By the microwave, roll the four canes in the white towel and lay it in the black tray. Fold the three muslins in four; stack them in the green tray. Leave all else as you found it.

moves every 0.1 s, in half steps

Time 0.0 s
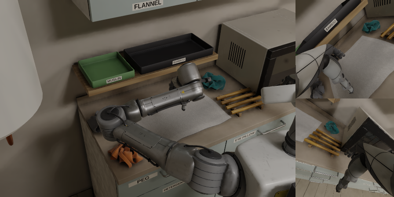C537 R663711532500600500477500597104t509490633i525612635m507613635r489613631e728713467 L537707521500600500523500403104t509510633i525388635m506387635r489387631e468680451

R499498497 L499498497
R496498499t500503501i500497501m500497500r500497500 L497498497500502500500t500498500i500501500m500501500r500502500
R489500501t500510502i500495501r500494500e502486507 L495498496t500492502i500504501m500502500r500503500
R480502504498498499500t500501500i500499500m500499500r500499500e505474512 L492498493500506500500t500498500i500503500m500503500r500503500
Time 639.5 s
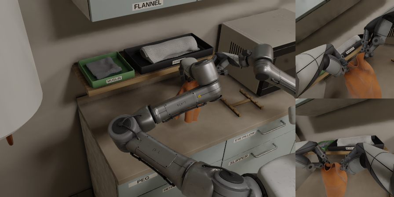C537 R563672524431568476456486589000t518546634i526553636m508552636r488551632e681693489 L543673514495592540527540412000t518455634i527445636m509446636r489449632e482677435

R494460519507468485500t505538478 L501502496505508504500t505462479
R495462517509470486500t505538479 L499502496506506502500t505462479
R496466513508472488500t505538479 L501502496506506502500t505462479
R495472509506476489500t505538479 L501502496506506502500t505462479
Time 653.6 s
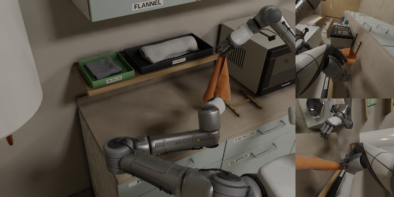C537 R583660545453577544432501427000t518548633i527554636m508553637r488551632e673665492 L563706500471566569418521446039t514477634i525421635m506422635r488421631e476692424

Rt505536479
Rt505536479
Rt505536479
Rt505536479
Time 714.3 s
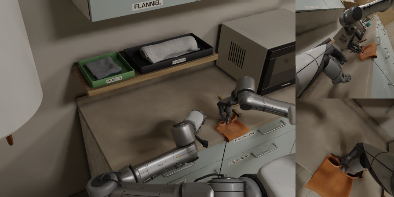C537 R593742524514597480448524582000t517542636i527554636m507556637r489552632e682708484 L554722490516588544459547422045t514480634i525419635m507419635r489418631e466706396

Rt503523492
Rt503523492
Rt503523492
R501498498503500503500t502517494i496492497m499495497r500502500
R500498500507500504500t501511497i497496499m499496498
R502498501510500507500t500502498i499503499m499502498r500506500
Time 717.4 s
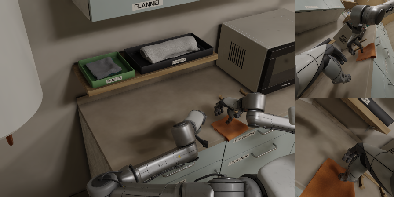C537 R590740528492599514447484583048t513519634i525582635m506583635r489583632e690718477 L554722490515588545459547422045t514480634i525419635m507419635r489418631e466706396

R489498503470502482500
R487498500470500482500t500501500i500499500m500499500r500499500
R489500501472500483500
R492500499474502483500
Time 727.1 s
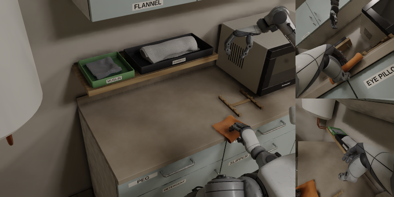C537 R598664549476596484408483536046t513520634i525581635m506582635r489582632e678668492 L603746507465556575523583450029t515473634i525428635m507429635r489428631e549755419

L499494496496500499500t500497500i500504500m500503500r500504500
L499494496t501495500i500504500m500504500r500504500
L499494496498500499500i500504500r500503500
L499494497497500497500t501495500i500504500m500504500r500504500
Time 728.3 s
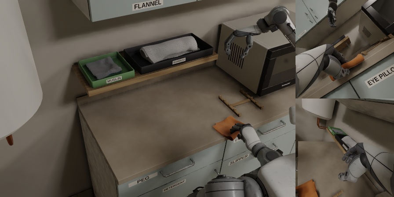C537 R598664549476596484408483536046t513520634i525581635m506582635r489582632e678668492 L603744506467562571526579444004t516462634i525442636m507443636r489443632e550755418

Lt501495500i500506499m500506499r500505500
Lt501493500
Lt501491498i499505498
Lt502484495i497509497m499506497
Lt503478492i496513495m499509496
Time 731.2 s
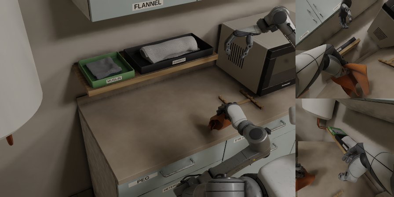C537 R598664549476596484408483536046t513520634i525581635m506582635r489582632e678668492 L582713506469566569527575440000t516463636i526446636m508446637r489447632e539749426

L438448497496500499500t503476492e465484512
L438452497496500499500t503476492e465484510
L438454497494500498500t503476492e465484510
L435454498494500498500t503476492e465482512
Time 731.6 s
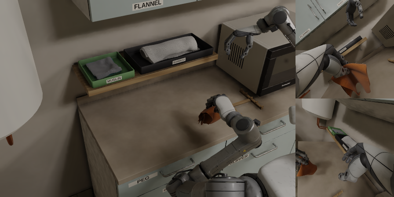C537 R598664549476596484408483536046t513520634i525581635m506582635r489582632e678668492 L569704506470569566527573437000t516463636i526446636m508446637r489447632e532745429

L434454498495502496500t503476492e465480512
L432456497495502496500t503476492e462480509
L430456496492500498500t503476492e463476509
L427456498492500498500t503476492e463474511
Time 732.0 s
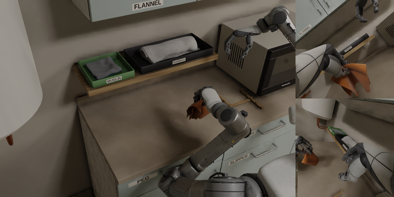C537 R597664549476596484408483536046t513520634i525581635m506582635r489582632e678668492 L555695506473573563528569433000t516463636i526447636m508446637r489447632e524741431

L429456498492500498500t503476492e461474511
L427458498492500498500t503476492
L427456498494500498500t503476492
L427456498494502498500t503476492
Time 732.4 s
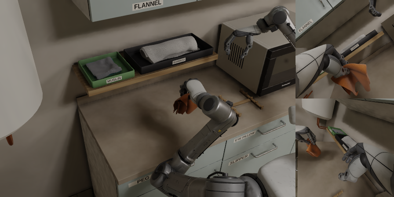C537 R597664549476596484408483536046t513520634i525581635m506582635r489582632e678668492 L542688506475576560529565430000t516463636i526447636m508446637r489447632e517735433

L427458498494502498500t503476492
L429458500495500496500t503476492
L430456501495500496500t503476492e460464506
L429454500494500498500t503476492
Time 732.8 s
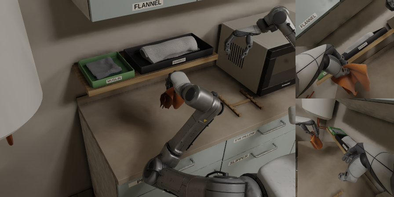C537 R597664549476596484408483536046t513520634i525581635m506582635r489582632e678668492 L525678506478580556530560426000t516463636i526447636m508446637r489447632e509728434

L427452500496500499500t503476492
L425450499496500499500t503476492
L425448497496502499500t503476492
L423446496t503476492
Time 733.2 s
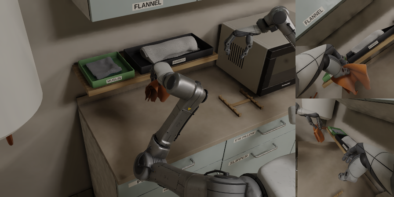C537 R597664549476596484408483536046t513520634i525581635m506582635r489582632e678668492 L509668506479582553530557423000t516463636i526447636m508446637r489447632e501720435

L423446498498500499500t503476492
L423446498498500499500t503476492
L425450499496500499500t503476492
L428452502t503476492
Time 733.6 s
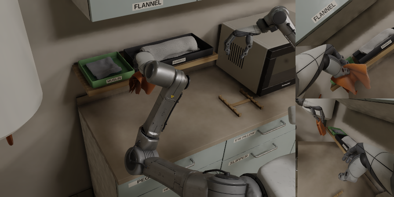C537 R597664549476596484408483536046t513520634i525581635m506582635r489582632e678668492 L493658506481584551530555422000t516463636i526447635m508446637r489447632e493710435

L431456507498500499500t503476492
L436462511496502499500t503476492
L441468513496502499500t503476492
L446476518496500499500t503476492
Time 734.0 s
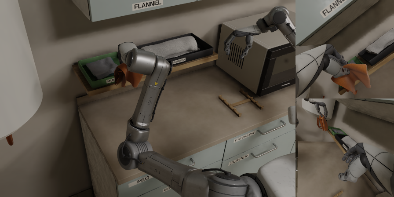C537 R597664549476596484408483536046t513520634i525581635m506582635r489582632e678668492 L479650508483586549530552420000t516463636i526447635m508446637r489447632e488701435

L452484525496500501500t503476492
L459492529501500503500t503476492
L460496533510500503500t503476492
L461498538513500504500t503476492
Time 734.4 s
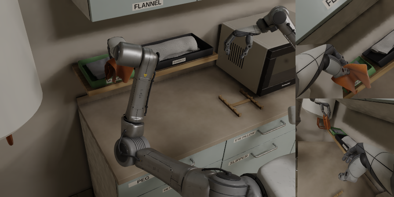C537 R597664549476596484408483536046t513520634i525581635m506582635r489582632e678668492 L469648515482585549529552420000t516463636i526447635m508446637r489447632e486697434

L461498542515500507500t503476492
L463500545517500507500t503476492
L466500548517500505500t503476492
L468500547517498505500t503476492
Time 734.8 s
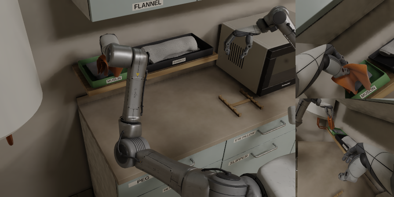C537 R597664549476596484408483536046t513520634i525581635m506582635r489582632e678668492 L461648524480579557527561425000t516463636i526447636m508446637r489447632e486699434

L472500548517498505500t503476492
L475502551518500508500t503476492
L477504553518500508500t503476492
L474506555518500508500t503476492
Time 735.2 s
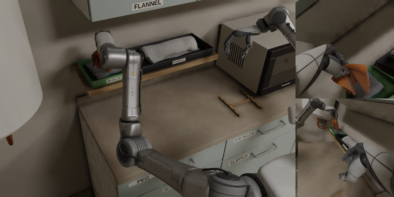C537 R597664549476596484408483536046t513520634i525581635m506582635r489582632e678668492 L455648534477572565525569432000t516463636i526447636m508446637r489447632e488700436

L473506557521500507500t503476492
L476506555521500507500t503476492
L478506554521500507500t503476492
L481504546518500508500t503476492
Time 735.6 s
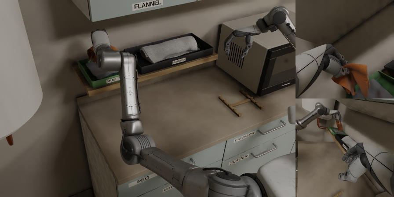C537 R597664549476596484408483536046t513520634i525581635m506582635r489582632e678668492 L448650548473561575521579443000t516463636i526446636m508446637r489447632e491700438

L483504539515498507500t503476492
L489502528511498504500t503476492
L495500517510500503500t503476492
L500498506t503476492
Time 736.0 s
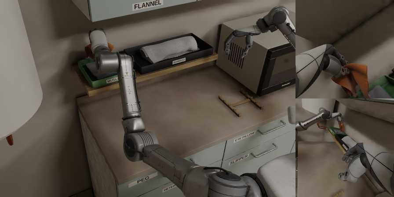C537 R597664549476596484408483536046t513520634i525581635m506582635r489582632e678668492 L444651555471554579518584450000t516463636i526446636m508446637r489447632e494699441

Lt503476492
Lt503476492
Lt503476492
Lt503476492
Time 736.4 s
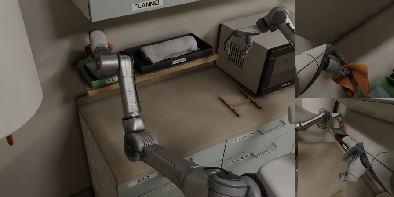C537 R597664549476596484408483536046t513520634i525581635m506582635r489582632e678668492 L444651555471553580518585450000t516463636i526446636m508446637r489447632e494699441

Lt503476492
L503496497t503476492
L505496497t503476492
Lt503476492
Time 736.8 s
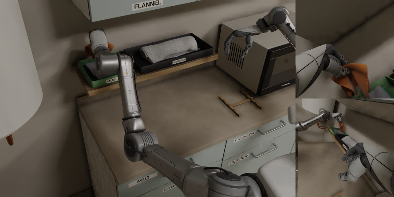C537 R597664549476596484408483536046t513520634i525581635m506582635r489582632e678668492 L445651555471553580518585450000t516463636i526446636m508446637r489447632e494699441

L505496497t503476492
L503496497t503476492
Lt503476492
Lt503476492
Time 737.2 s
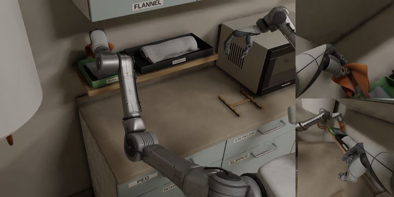C537 R597664549476596484408483536046t513520634i525581635m506582635r489582632e678668492 L445650555471553580518585450000t516463636i526446636m508446637r489447632e494699441

Lt503476492
Lt503476492
Lt503476492
Lt503476492
Lt503476492
L504494495t503476492
L505488491t503476492
L506482487498500499500t503476492
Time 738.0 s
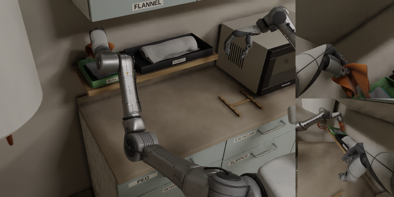C537 R597664549476596484408483536046t513520634i525581635m506582635r489582632e678668492 L445649554471553580518585450000t516463636i526446636m508446637r489447632e494699441

L510476482t503476492
L514476477498500499500t503476492
L515478473t503476492
L515484473496500499500t503476492
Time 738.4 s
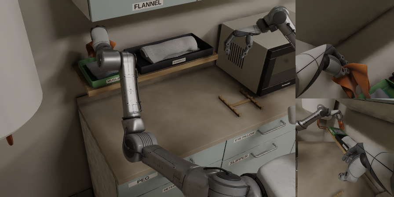C537 R597664549476596484408483536046t513520634i525581635m506582635r489582632e678668492 L447646551471554579519584449000t516463636i526446636m508446637r489447632e493699440

L516490469496500499500t503476492
L519494466494500498500t503476492
L521494461490500497500t503476492
L522492457489500496500t503476492
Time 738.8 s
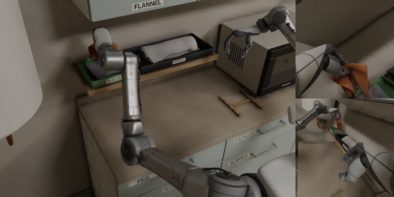C537 R597664549476596484408483536046t513520634i525581635m506582635r489582632e678668492 L451645543472559576520581445000t516463636i526446636m508446637r489447632e491701438

L523492453487500496500t503476492
L523494453487500496500t503476492
L523494453485502495500t503476492
L522494457485502493500t503476492
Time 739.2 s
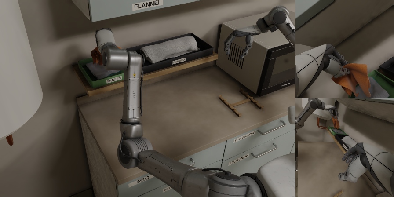C537 R597664549476596484408483536046t513520634i525581635m506582635r489582632e678668492 L456644533474567570523574437000t516463636i526447636m508446637r489447632e489701435

L522494459485500493500t503476492
L520496462485500495500t503476492
L520496464485500495500t503476492
L519500466485500495500t503476492
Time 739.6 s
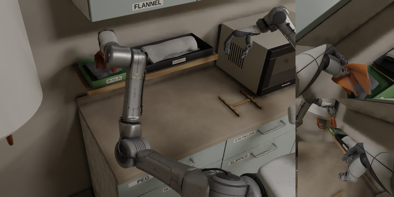C537 R597664549476596484408483536046t513520634i525581635m506582635r489582632e678668492 L460644526477575563526567430000t516463636i526447636m508446637r489447632e487699434

L517504466485500495500t503476492
L517506468483500495500t503476492
L517508468483500495500t503476492
L517512472483500495500t503476492
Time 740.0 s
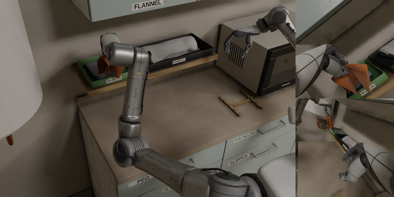C537 R597664549476596484408483536046t513520634i525581635m506582635r489582632e678668492 L463647519480582554528557423000t516463636i526447636m508446637r489447632e485697433

L514514475485500493500t503476492
L511512480485500493500t503476492
L507512485485502495500t503476492
L505514491487502496500t503476492
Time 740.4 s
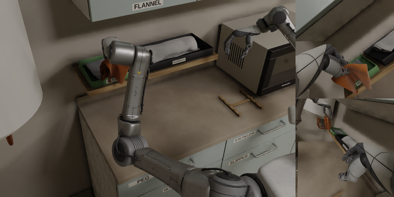C537 R597664549476596484408483536046t513520634i525581635m506582635r489582632e678668492 L465651516484588545530548417000t516463636i526447635m508446637r489447632e484696433

L503516497489500496500t503476492
L503518499489500496500t503476492
L503520499489500496500t503476492
L503520499490500497500t503476492
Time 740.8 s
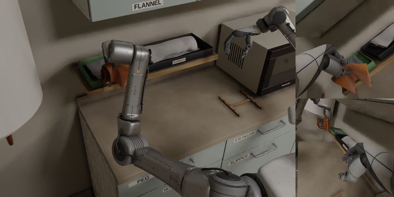C537 R597664549476596484408483536046t513520634i525581635m506582635r489582632e678668492 L465654515486591539531541414000t516463636i526447635m508446637r489447632e485695434

L502516501492500498500t503476492
L503508499t503476491
L503500499498500499500t503476491
Lt503476492
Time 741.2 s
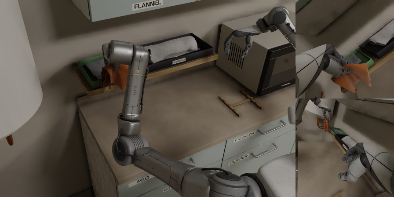C537 R597664549476596484408483536046t513520634i525581635m506582635r489582632e678668492 L465657516487593535532537413000t516463636i526447635m508446637r489447632e485695434

Lt503476492
Lt503476492
Lt503476492
Lt503476492
Lt503476492
Lt503476492
Lt503476492
L499500502502498501500t503476492
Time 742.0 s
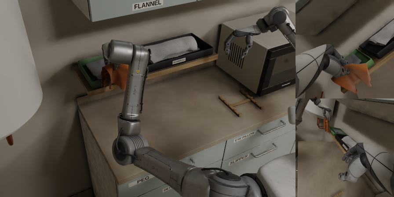C537 R597664549476596484408483536046t513520634i525581635m506582635r489582632e678668492 L465657516487593535532537413000t516463636i526447635m508446637r489447632e485695434

L498502508502494501500t503476492
L495506517502490501500t503476492
L491506527503488503500t503476492
L490510532505486504500t503476492
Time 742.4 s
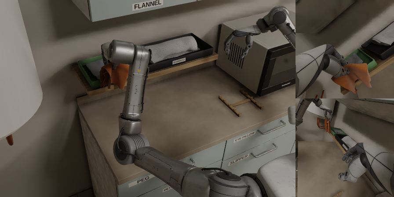C537 R597664549476596484408483536046t513520634i525581635m506582635r489582632e678668492 L463658519485592535536539415000t516463636i526447635m508446637r489447632e486695435

L487512534506486502500t503476492
L487512534506488502500t503476492
L488510532503490503500t503476492
L489510528503492503500t503476492
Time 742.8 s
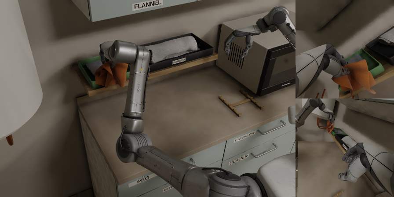C537 R597664549476596484408483536046t513520634i525581635m506582635r489582632e678668492 L460661527480591536543541420000t516463636i526447635m508446637r489447632e488696437

L488512525502494501500t503476492
L487512527502496501500t503476492
L486512529502496501500t503476492
L486512529502496501500t503476492
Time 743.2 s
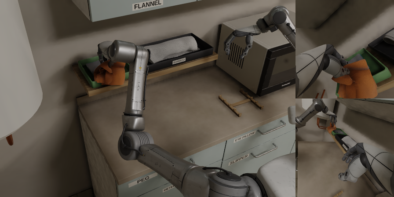C537 R597664549476596484408483536046t513520634i525581635m506582635r489582632e678668492 L457664533479591536546542422000t516463636i526447635m508446637r489447632e490695438

L485512527501496503500t503476492
L487510521t503476492
L490510518504498501500t503476492
L494506513t503476492
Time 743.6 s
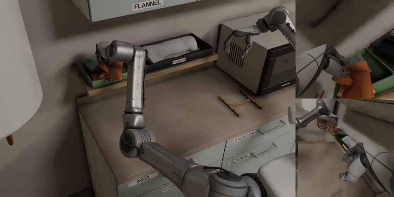C537 R597664549476596484408483536046t513520634i525581635m506582635r489582632e678668492 L454667538477590536547543423000t516463636i526447635m508446637r489447632e491694440

L498504508t503476492
L499500502t503476492
Lt503476492
Lt503476492
Lt503476492
L503496499t503476492
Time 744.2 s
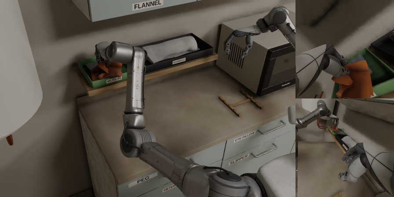C537 R597664549476596484408483536046t513520634i525581635m506582635r489582632e678668492 L453668540477590537547544424000t516463636i526447635m508446637r489447632e491694440

L500494500500504500500t503476492
L499494502502510501500t503476492
L495492503502518501500t503476492
L492492504504524501500t503476492
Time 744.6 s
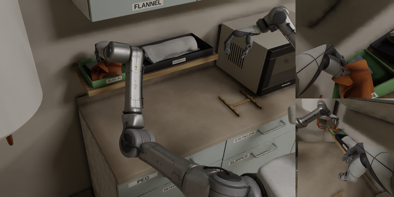C537 R597664549476596484408483536046t513520634i525581635m506582635r489582632e678668492 L453668541479590539544544422000t516463636i526447635m508446637r489447632e490693439

L489488507504532501500t503476492
L489490509504536501500t503476492
L487488508506536502500t503476492
L487488508506536500500t503476492
